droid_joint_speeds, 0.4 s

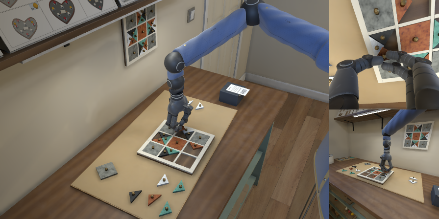R joints 99 49 -117 102 -74 3 79, 722 -377 58, -8 -5 -100, 45 89 -8, 0, tips 0 -13 159, 15 13 161, -15 4 157. Torso joints 771. Base. Camera 444 765 1004, 24 -77 -58, -96 -29 -1

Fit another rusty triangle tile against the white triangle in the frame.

[-0.05, -0.01, 0.00, -0.02, 0.03, -0.03, 0.00, 1.00, 0.000, 0.000, 0.000, 0.000, 0.000, 0.000, 0.000, 0.000, 0.000, 0.000, 0.000, 0.000, 0.000]
